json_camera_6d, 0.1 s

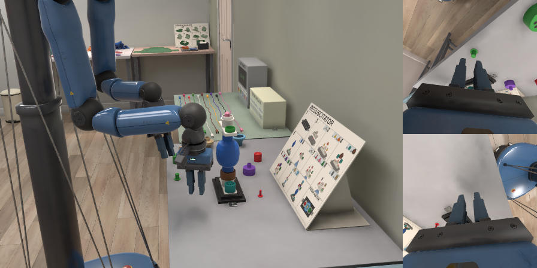R -13 159 1178, 5 93 37, -97 -4 22, 20. L -118 70 1427, 26 96 6, 74 -24 63, 20. Base. Camera 623, -3 -94 -33
{"right": {"position": [-0.013, 0.159, 1.178], "rotation": [-0.220, 0.372, -0.902, -0.974, -0.040, 0.221], "gripper": 0.020}, "left": {"position": [-0.118, 0.070, 1.427], "rotation": [-0.623, 0.114, 0.774, 0.739, -0.239, 0.630], "gripper": 0.020}, "base": [0.000, 0.000, 0.000]}

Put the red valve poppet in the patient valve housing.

{"right": {"position": [0.030, 0.157, 1.194], "rotation": [-0.279, 0.428, -0.860, -0.958, -0.057, 0.283], "gripper": 0.020}, "left": {"position": [-0.118, 0.070, 1.427], "rotation": [-0.623, 0.114, 0.774, 0.739, -0.239, 0.630], "gripper": 0.020}, "base": [0.000, 0.000, 0.000]}
